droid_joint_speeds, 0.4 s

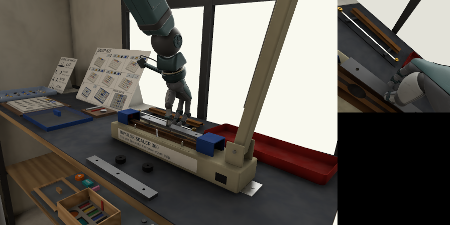R joints 89 47 91 20 5, 92 -595 82, 5 26 -97, -5 -96 -26, 13, tips 15 32 125, 21 59 126, 4 62 124. Torso joints 700. Base. Camera -342 -82 310, 63 -72 -28, -74 -67 3

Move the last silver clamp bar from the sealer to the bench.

[0.00, -0.03, 0.04, -0.02, 0.00, 1.00, 0.000, 0.000, 0.000, 0.000, 0.000, 0.000, 0.000, 0.000, 0.000, 0.000, 0.000, 0.000, 0.000]
